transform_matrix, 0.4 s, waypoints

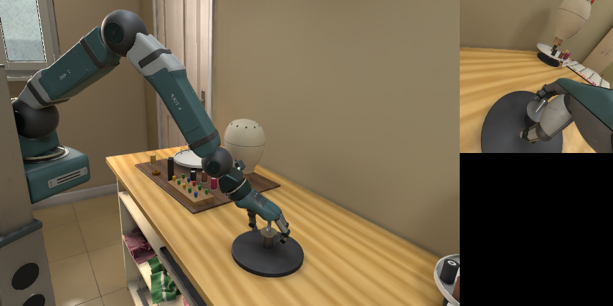R 258 -589 859, 29 -3 -96, -9 -100 0, 60, tips 15 10 125, 24 84 125, 6 84 125. Camera -417 -800 1308, 85 42 -32, 45 -89 3
matrix: 0.953 -0.090 0.289 0.258 -0.086 -0.996 -0.027 -0.589 0.291 0.001 -0.957 0.859; gripper: 0.060; thumb: 0.015 0.010 0.125; index: 0.024 0.084 0.125; middle: 0.006 0.084 0.125

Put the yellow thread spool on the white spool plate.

matrix: 0.953 -0.088 0.289 0.259 -0.085 -0.996 -0.026 -0.587 0.290 0.000 -0.957 0.919; gripper: 0.059
